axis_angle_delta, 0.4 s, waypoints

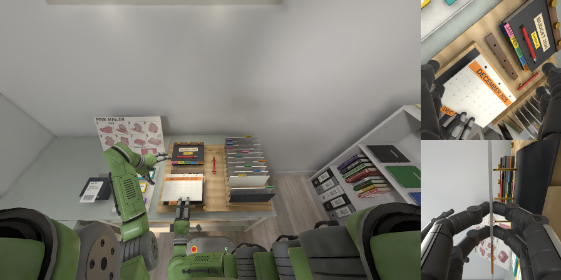R 325 129 113, 100 1 1, 1 0 -100, 0, tips 18 -5 145, 18 7 145, -18 7 146, -18 -5 145. L 450 254 220, 30 -21 -93, 75 -54 37, 126, tips 18 74 147, 18 -74 147, -18 -74 147, -18 74 147. Base. Camera 108 0 859, 63 -1 -77, -1 -100 0

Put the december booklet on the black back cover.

right position: 0.0 0.0 -1.1; gripper: 0.0; thumb: 0.0 3.0 -2.1; index: 0.0 -4.1 -3.3; middle: 0.0 -4.3 -3.5; ring: 0.0 4.0 -3.3
left position: 0.0 0.0 0.0
